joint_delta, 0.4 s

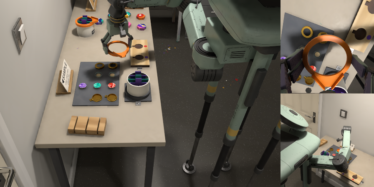R joints 96 109 -70 113 -67 100 -81, 567 -242 133, 2 -5 -100, -97 -23 -1, 104. Torso joints 595. Base. Camera 645 861 886, -12 -72 -69, -99 15 2

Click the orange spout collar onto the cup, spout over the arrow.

R488462591648542513293491 B500500500
